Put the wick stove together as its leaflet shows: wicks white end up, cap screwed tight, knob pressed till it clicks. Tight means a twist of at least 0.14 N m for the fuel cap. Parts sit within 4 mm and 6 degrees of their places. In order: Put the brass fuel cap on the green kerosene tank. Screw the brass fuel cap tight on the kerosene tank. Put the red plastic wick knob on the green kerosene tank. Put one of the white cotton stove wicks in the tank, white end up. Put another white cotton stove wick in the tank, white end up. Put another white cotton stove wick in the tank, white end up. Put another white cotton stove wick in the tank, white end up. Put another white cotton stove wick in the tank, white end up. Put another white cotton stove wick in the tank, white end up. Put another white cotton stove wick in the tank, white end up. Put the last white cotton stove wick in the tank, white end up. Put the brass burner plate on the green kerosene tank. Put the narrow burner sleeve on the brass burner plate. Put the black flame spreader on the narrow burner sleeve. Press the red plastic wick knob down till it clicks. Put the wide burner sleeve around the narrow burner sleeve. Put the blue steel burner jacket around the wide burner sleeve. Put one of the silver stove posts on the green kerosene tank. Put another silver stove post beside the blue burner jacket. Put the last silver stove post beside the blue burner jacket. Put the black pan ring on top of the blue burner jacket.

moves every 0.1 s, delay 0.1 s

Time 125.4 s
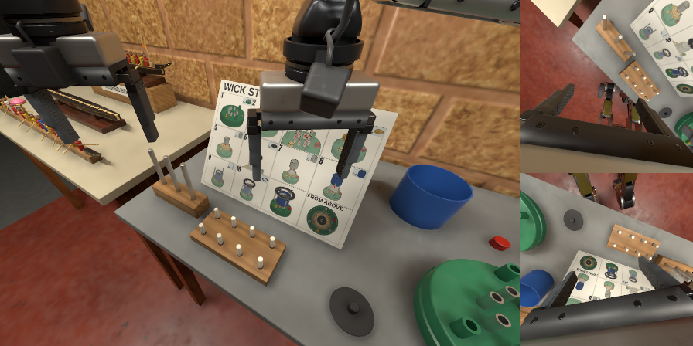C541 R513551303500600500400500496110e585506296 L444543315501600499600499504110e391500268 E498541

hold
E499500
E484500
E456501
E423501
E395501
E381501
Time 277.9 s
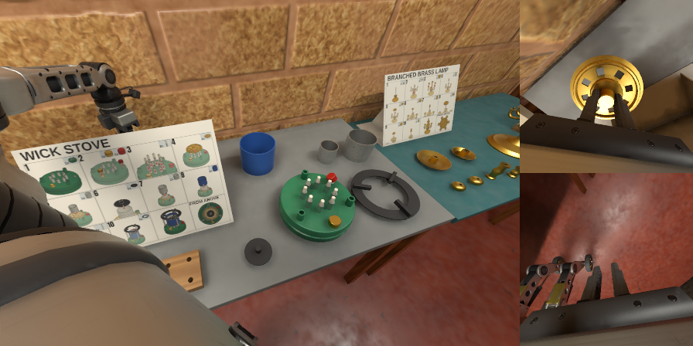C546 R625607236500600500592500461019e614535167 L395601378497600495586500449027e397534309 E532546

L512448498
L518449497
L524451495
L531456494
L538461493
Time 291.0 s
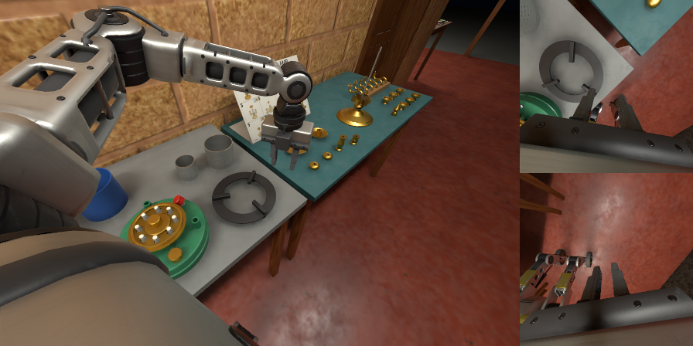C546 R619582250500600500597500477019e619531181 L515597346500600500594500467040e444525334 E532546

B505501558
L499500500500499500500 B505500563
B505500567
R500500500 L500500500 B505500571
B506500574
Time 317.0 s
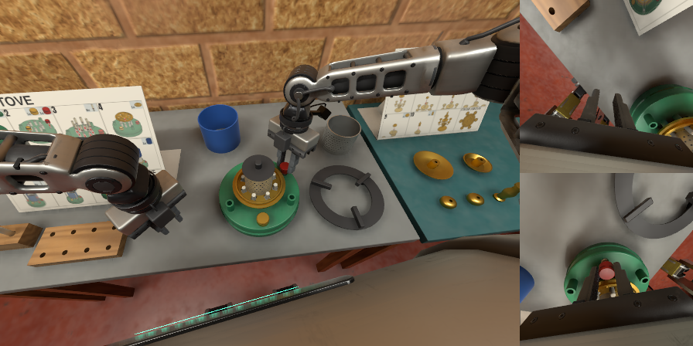C556 R516611328491599487569496428027e588536313 L452609288501600500563500577026e387529267 E486555

R500498500501500503500
hold
hold
hold
hold
R500503500
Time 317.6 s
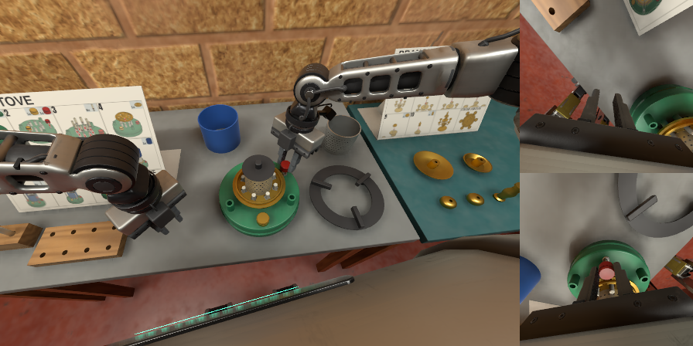C556 R516610328488599488569500428027e589536312 L452609288500600500563500577026e387529267 E486555

R500507500
R500508500
R500507500
R500507500
R500506500
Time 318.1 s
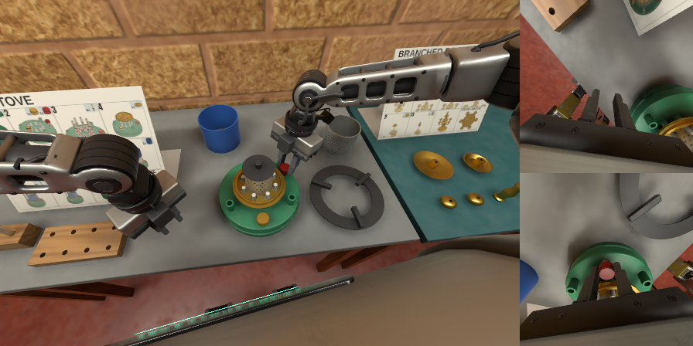C556 R516613328488599488569500428027e588537313 L452609288500600500563500577026e387529267 E486555

R501506500
R501508500
R501509500
hold
R501509500
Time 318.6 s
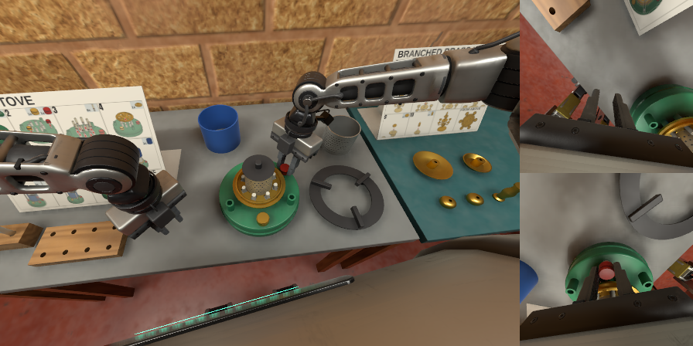C555 R516614328487598488569500428027e589538313 L452609288500600500563499577026e387529267 E486555

Re498500501
hold
hold
R500501500501500499511
hold
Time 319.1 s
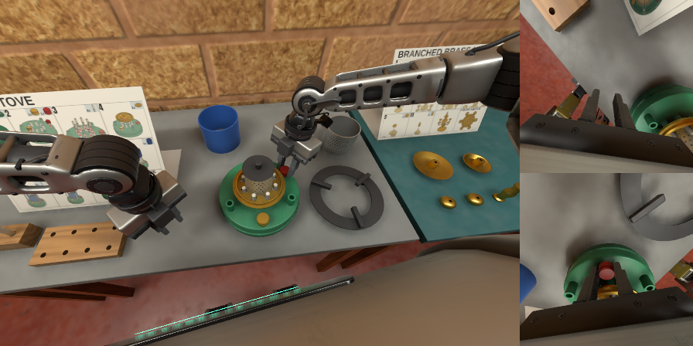C556 R516616328488599488569500428037e588538313 L452609288500600500563500577026e387529267 E486555

R500501500500500500500
hold
R500498500
R500494500
R500490500
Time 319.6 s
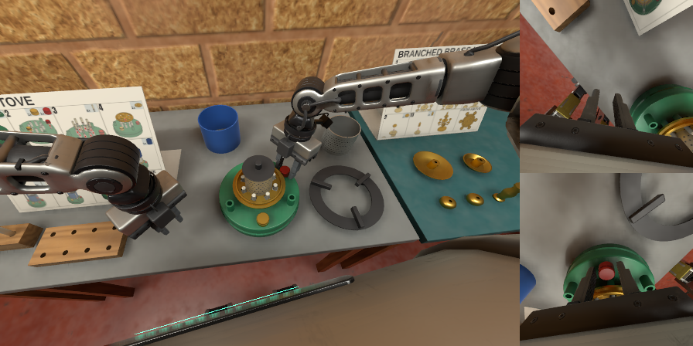C556 R516616328488599488569500428038e588538313 L452609288500600500563500577026e387529267 E486555

R500489500503503496500
R500490500506506493500
R499491500507506492500
R499492500507506492500
R500494500504504495500
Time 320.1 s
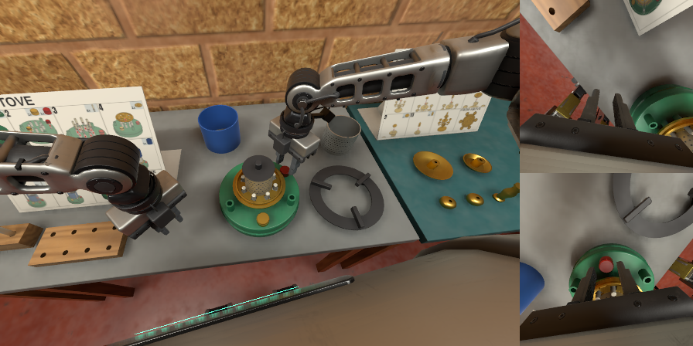C556 R516610328497600498563500423038e586534314 L452609288500600500563500577026e387529267 E486555

hold
R500500500500500500500
R500500500500500500462
hold
R500500500
hold
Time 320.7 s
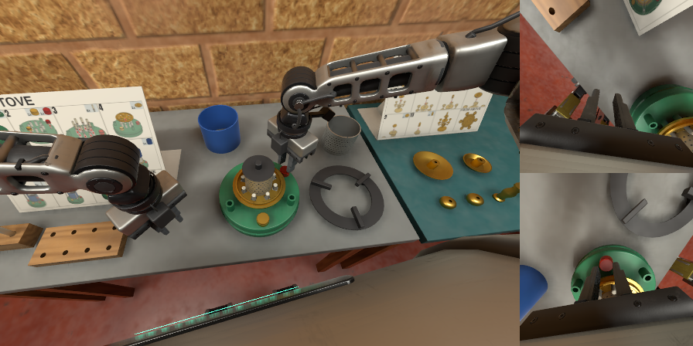C556 R516609328500600500561500421000e584533315 L452609288500600500563500577026e387529267 E486555

hold
hold
R500505500
R500509500
R500509500
R500508500
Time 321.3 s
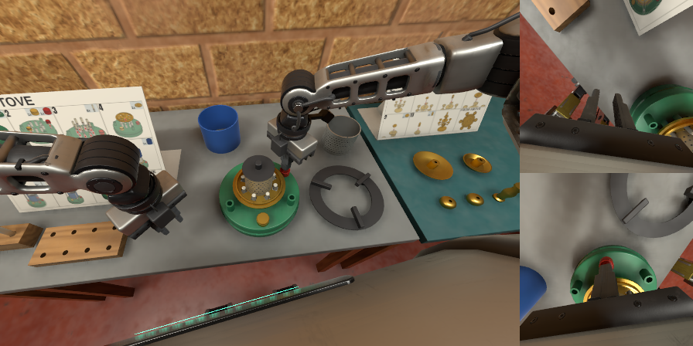C556 R516612328500600500561500421000e584534315 L452609288500600500563500577026e387529267 E486555

R500508500
R500509500
R500512500
R500515500
R500516500
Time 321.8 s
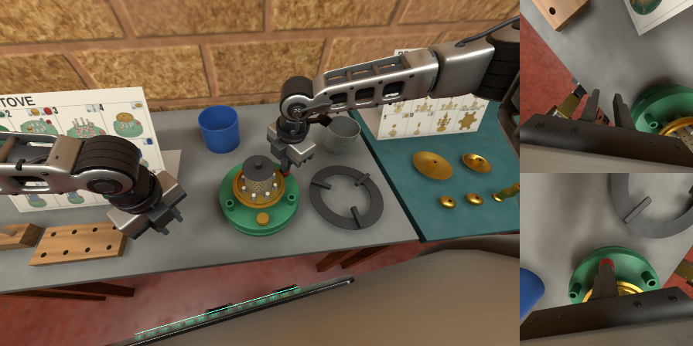C555 R516613328500600500562500421000e583535316 L452609288500600500563499577026e387530268 E486555

hold
hold
R500511500
R500506500
R500502500
R500498500
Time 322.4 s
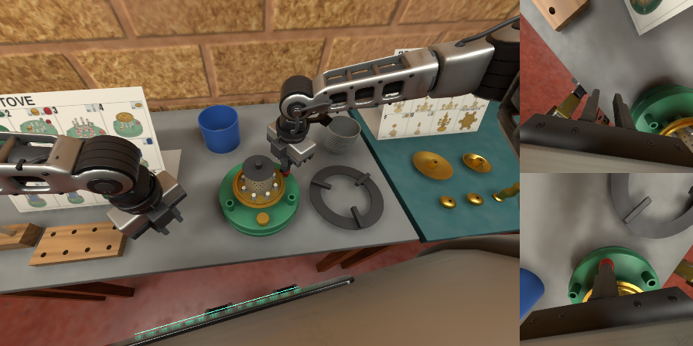C556 R516613328500600500562500421000e584535315 L452609288500600500563500577026e387529267 E486555

R500497500
R500497500500500500538
R500498500
hold
hold
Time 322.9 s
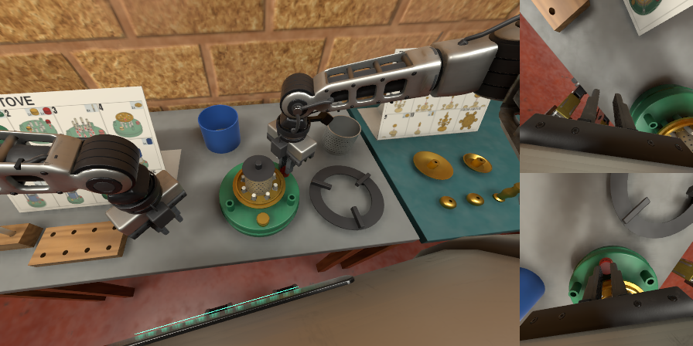C556 R516612328500600500562499421038e584535315 L452609288500600500563500577026e387529267 E486555

hold
R500504501
R501507501e498499501
R501508500
R501507500
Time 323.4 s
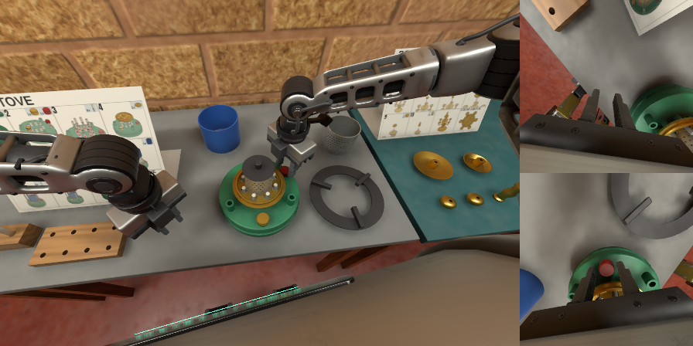C556 R517614328500600500562500421038e583534315 L452609288500600500563500577026e387529267 E486555

R500506500
R500504500
hold
hold
R500500500500500500480
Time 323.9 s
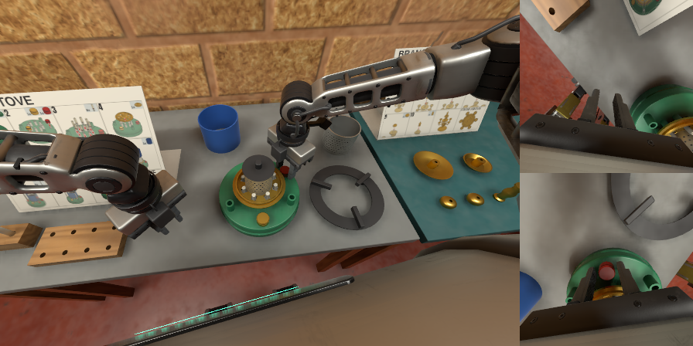C556 R517616328500600500562500421038e583535315 L452609288500600500563500577026e387529267 E486555

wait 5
R500499500
R500497500
hold
hold
R500497500501500500513
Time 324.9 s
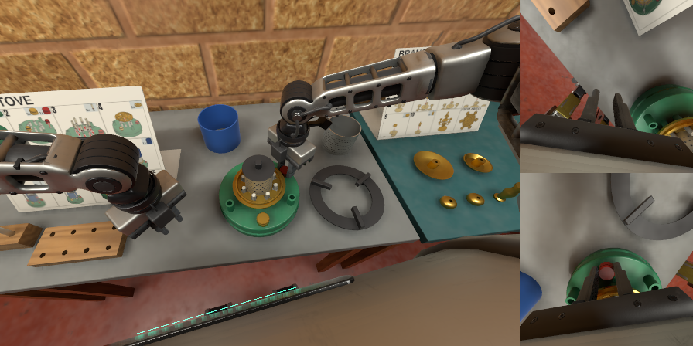C556 R517616328500600500562500421027e583535315 L452609287500600500563500577026e387529267 E486555

hold
R500497500500500500500
hold
hold
R500501500
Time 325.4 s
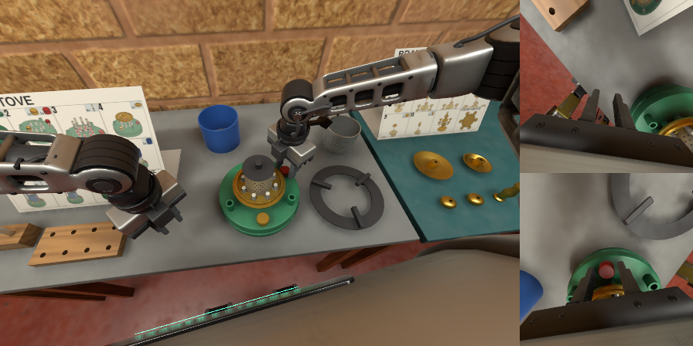C556 R517615328500600500562500421040e583535315 L452609288500600500563500577026e387529267 E486555

hold
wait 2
R500488500
R502477502
R511475510
R522481519
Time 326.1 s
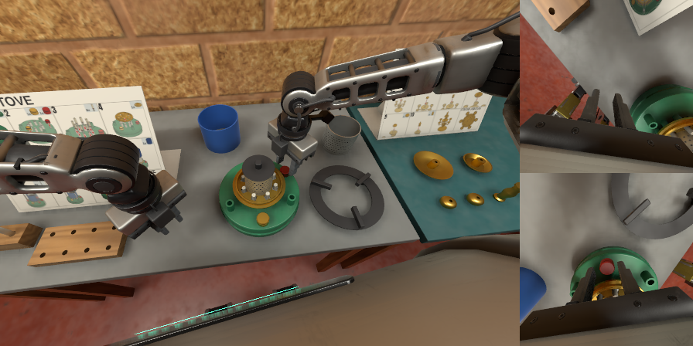C556 R518609329500600500562500421040e586532314 L452609288501600500563500577026e387529267 E486555

R531490527
R535497531500500500540
R536500532500499500540
R537500531500499500540
R538500531500500500537
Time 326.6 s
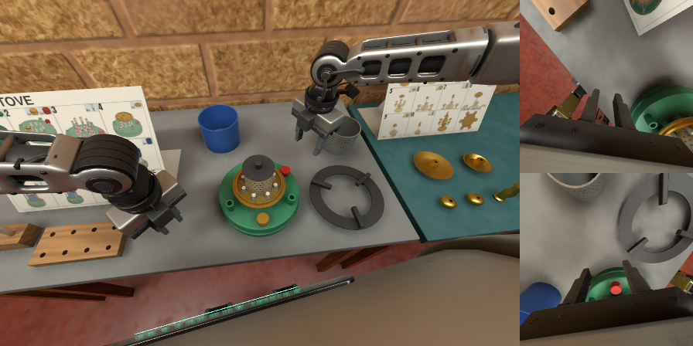C556 R533605343500600500562500422073e594531309 L452609288501600500563500577026e387529267 E486555

R537499531e509498494
R537498530e506498496
R537498530e504500497
R538499530e501501500
R535500528
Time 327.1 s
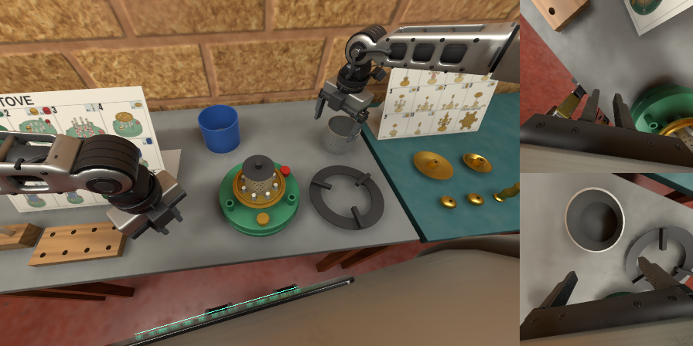C556 R554604360500600500562500422110e599531306 L452609288500600500563500577026e387529267 E486555

R527504521
R517507514
R509505508
R503502503
hold
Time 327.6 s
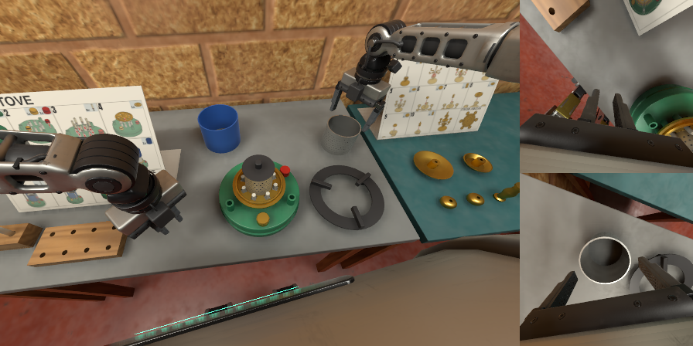C556 R567606370500600500562500422110e597532307 L452609288500600500563500577026e387529267 E486555

R500500500
hold
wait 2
R498505501
R497509501
R498510501
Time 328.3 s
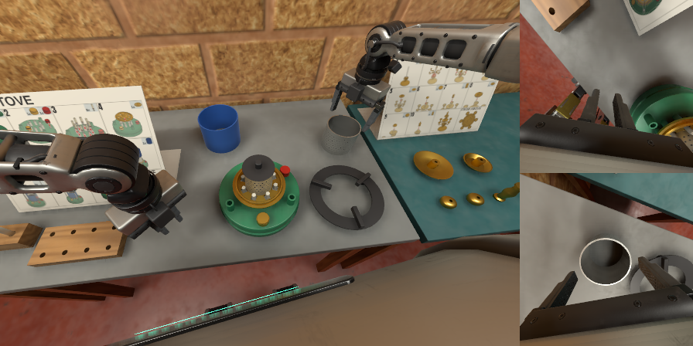C556 R567607371500600500562500422110e597533308 L452609288500600500563500577026e387529267 E486555

R500509500
R500509500
R500510500
R500514500
R500516500
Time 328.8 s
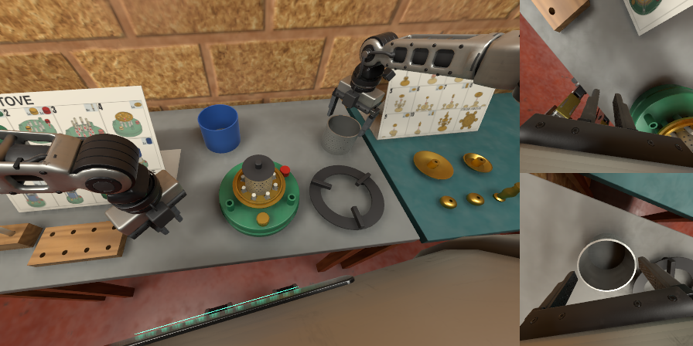C556 R566613371500600500562500422110e595536309 L452609288500600500563500577026e387529267 E486555

R500512500
R500506500
hold
R500500500
R500500500500500500487
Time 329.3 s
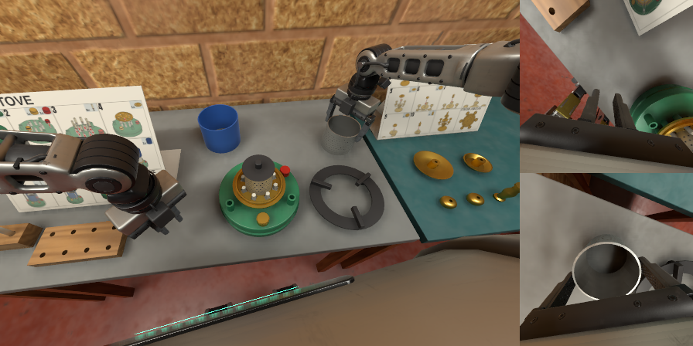C556 R566617371500600500562500422110e594537309 L452609288500600500563500577026e387529267 E486555

hold
hold
hold
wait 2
R496485497
R491470493500499500500
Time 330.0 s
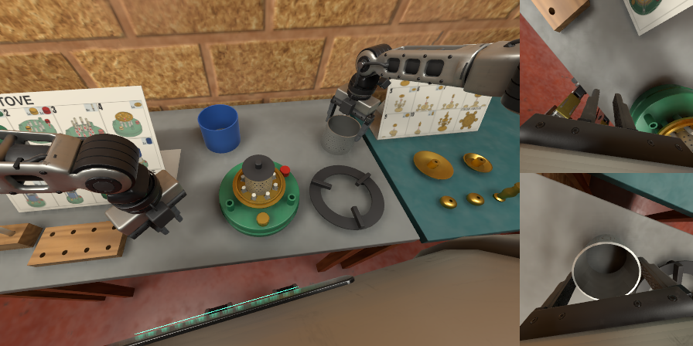C556 R566615370500600500562500422105e595536308 L452609287500600500563500577026e387529267 E486555

R482463486500498500500
R474462479500497500500
R469463476500495500500
R468465474499495500500e502484498
R467467473499495500500e499485500
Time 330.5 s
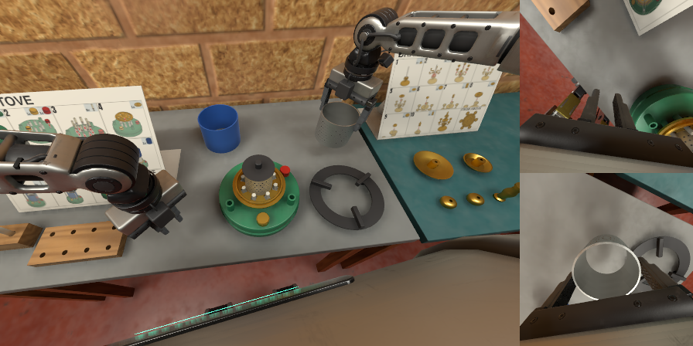C556 R552595359500600501567500426105e599528306 L452609288500600500563500577026e387529267 E486555

R466468473499494500500e497485501
R465469472499494500500
R464470472500494500500
R463473471500494500500
R463475471499494500500
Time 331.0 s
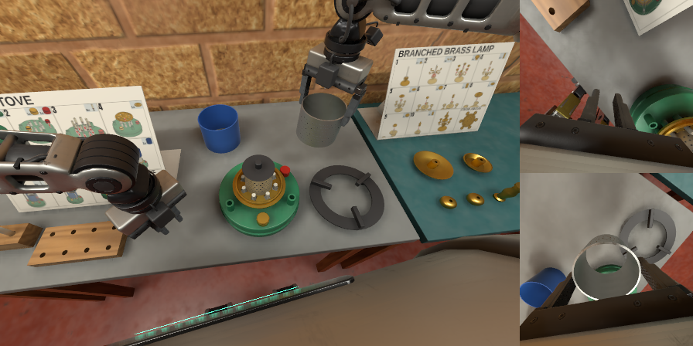C556 R535580345501600501574500433105e597521307 L452609288500600500563500577026e387529267 E486555

R462476470499494501500
R462478469500495501500
R462480468500495500500e474483510
R462481467499495500500
R461485466499496500500
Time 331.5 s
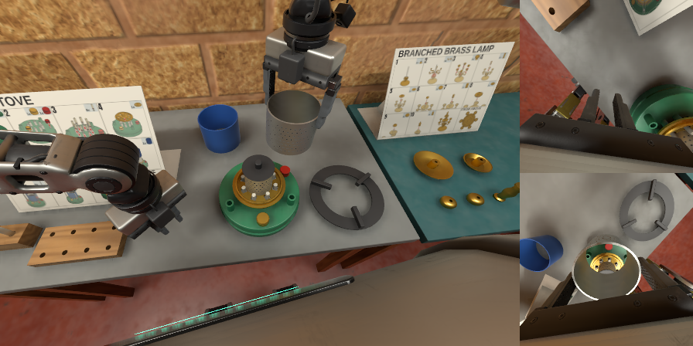C556 R512566326500600500581500442105e583512313 L452609288500600500563500577026e387529267 E486555

R463491468500497500500
R473502476
R484512486
R493511494
R498505498
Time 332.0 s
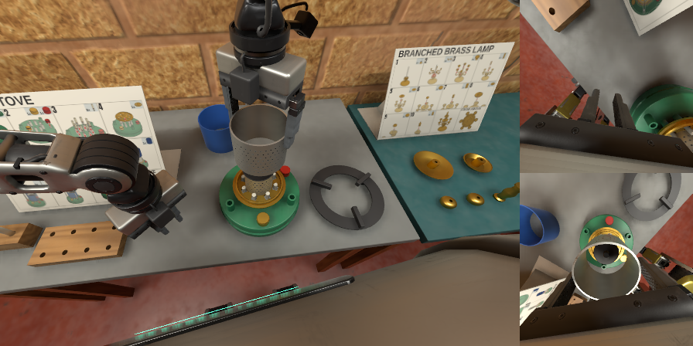C556 R499567315501600500583500444105e571510317 L452609288500600500563500577026e387529267 E486555

hold
R500500500
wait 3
R500504500
R500509500
R500515500
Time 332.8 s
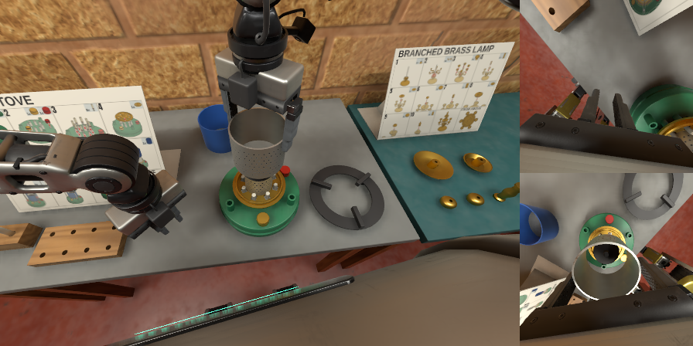C556 R499569315500600500583500444105e571511317 L452609288500600500563500577026e387529267 E486555

R500520500
R501525500
R501527500
R500526500
R500524500e498509502
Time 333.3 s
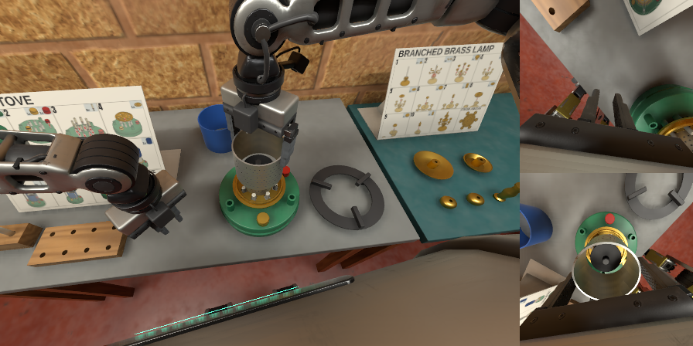C556 R499581315500600500583500444105e570517318 L452609288500600500563500577026e387529267 E486555

R500520500e498508502
R500516500e499508502
R500513500e499505501
R500511499
R500508500
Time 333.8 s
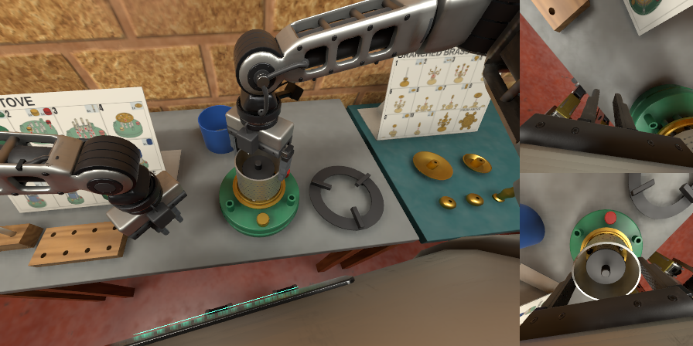C556 R499592315500600500583500444105e569522320 L452609288500600500563500577026e387529267 E486555

R500506500
R500503500
hold
hold
R500501500500500500510
hold
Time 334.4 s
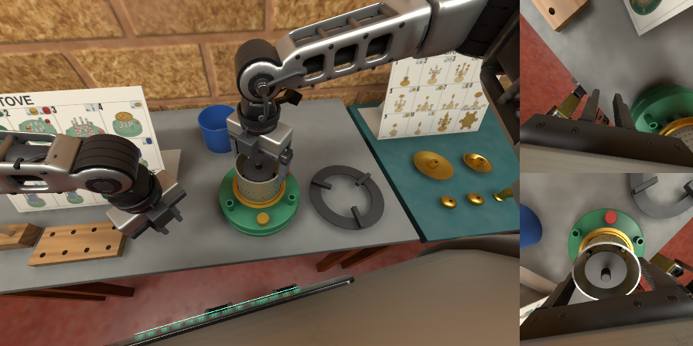C556 R499594315500600500583500444105e569523320 L452609288500600500563500577026e387529267 E486555

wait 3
R500500500
hold
hold
R500487500
R499474502
R495470512
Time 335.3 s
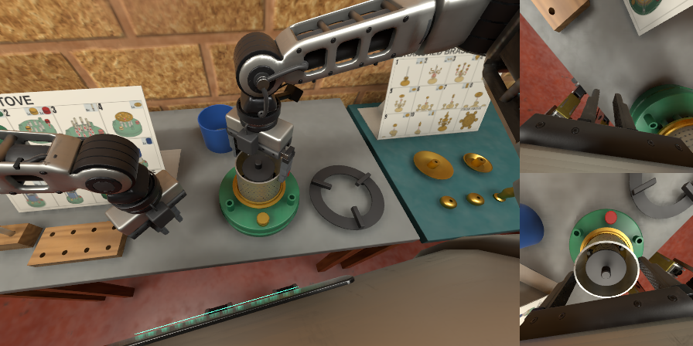C556 R499589315500600500583500444110e570520319 L452609288500600500563500577026e387529267 E486555

R491474525
R486486538
R483498547500500500460
R482506550500500500460
R482511550500500500460
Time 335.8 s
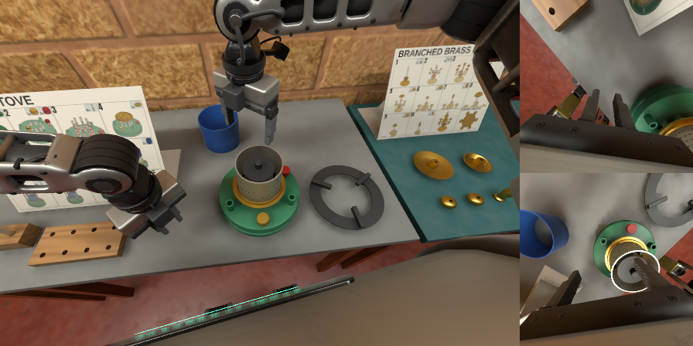C556 R491583336500600499583499444070e561520321 L452609288500600500563500577026e387529267 E486555

R482517548501500500460
R482522546501500501460
R482525544501500501482
R483526541
R487525531
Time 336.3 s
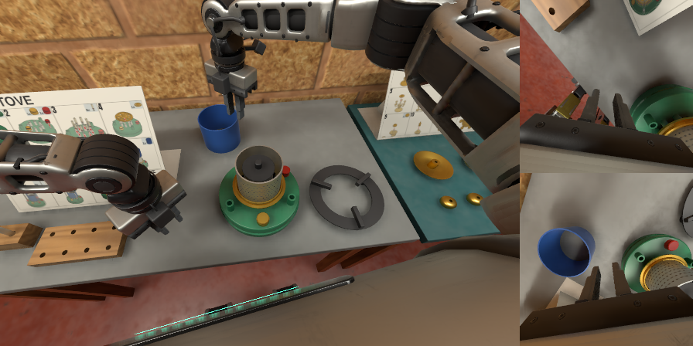C556 R482593359500600499583500444022e545527321 L452609288500600500563500577026e387529267 E486555

R492522519
R496514510
R498507505
hold
hold
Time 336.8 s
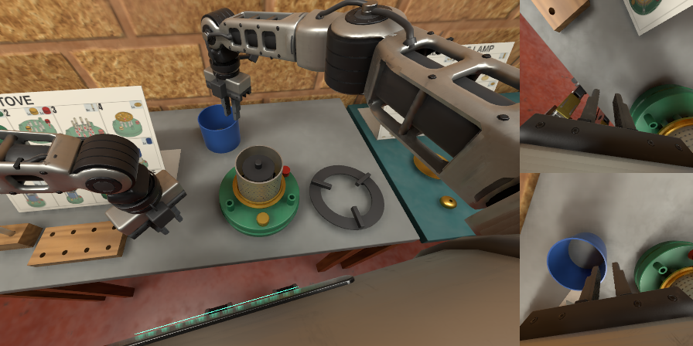C556 R479601366500600500583500444022e532535319 L452609288500600500563500577026e387529267 E486555

hold
hold
hold
R499507500
R499514501
R499516501
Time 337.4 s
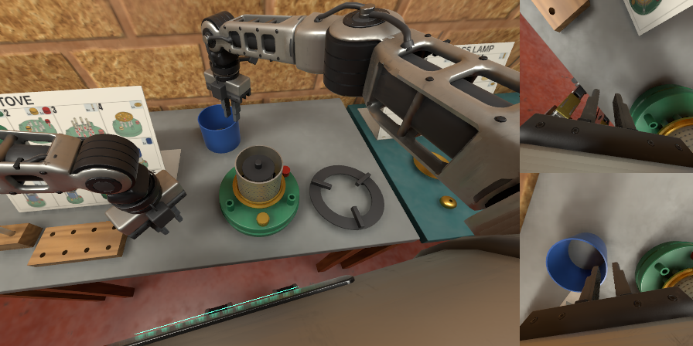C556 R478604366500600500583500444022e531536319 L452609288500600500563500577026e387529267 E486555

R500516500
R500516500
R500515500
R500510500
R500505500
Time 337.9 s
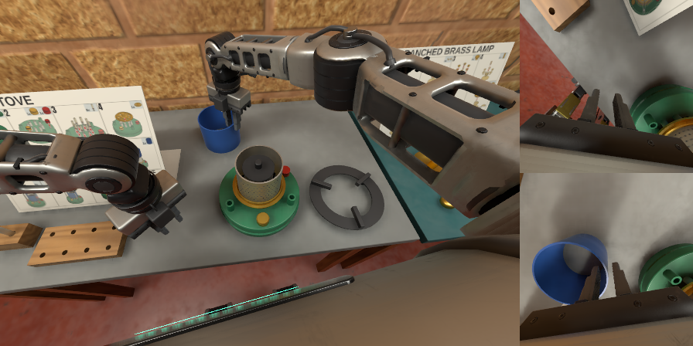C556 R478611366500600500583500444022e529541317 L452609288500600500563500577026e387529267 E486555

R500502500
hold
hold
R500500500500500500478
hold
hold
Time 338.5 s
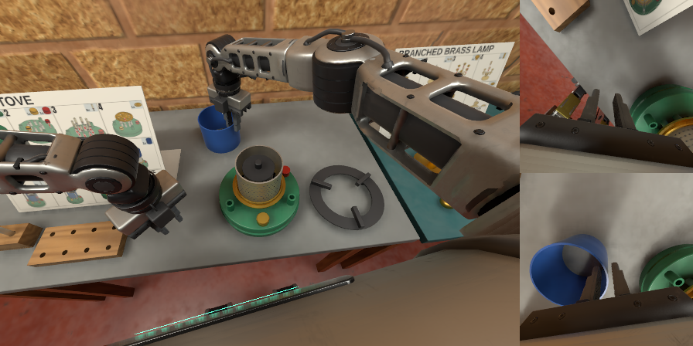C556 R478612366500600500583500444005e529541317 L452609288500600500563500577026e387529267 E486555

hold
hold
hold
R501485497
R503469494
R508459487
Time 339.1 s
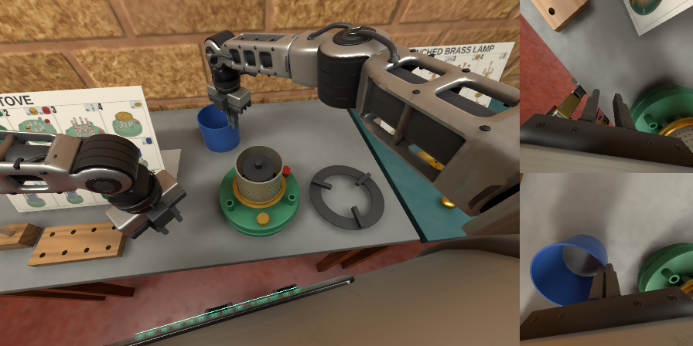C556 R479608365500600500583500444002e531540318 L452609287501600500563500577026e387529267 E486555

R512456478500499500500
R514456473
R515458470e534471502
R517459469e532471499
R518460469
